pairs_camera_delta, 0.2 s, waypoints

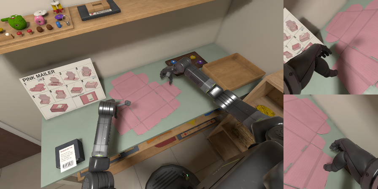R 178 -105 997, 7 62 78, -61 -59 52, 65, tips 15 7 124, 21 86 126, 4 87 125, -12 87 122, -27 92 108. L -167 107 856, 6 62 78, 29 74 -61, 65, tips 15 -7 124, 21 -87 126, 4 -87 125, -12 -87 122, -27 -92 108. Base. Camera 1640, -4 -59 -80

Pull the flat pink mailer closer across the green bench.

R: position x=-4 y=+4 z=+16 rotation rx=+0.2 ry=+0.0 rz=+0.1 grip=-1 thumb thumb_x=+0 thumb_y=+2 thumb_z=+0 index index_x=+0 index_y=+0 index_z=+0 middle middle_x=+0 middle_y=+0 middle_z=+0 ring ring_x=+0 ring_y=-1 ring_z=+0 little little_x=+0 little_y=-5 little_z=+1 | L: position x=-3 y=+5 z=+16 rotation rx=+0.1 ry=-0.1 rz=+0.0 grip=-1 thumb thumb_x=+0 thumb_y=-2 thumb_z=+0 index index_x=+0 index_y=+0 index_z=+0 middle middle_x=+0 middle_y=+0 middle_z=+0 ring ring_x=+0 ring_y=+1 ring_z=+0 little little_x=+0 little_y=+5 little_z=+1 | base forward=+0 left=+0 turn_left=+0.0
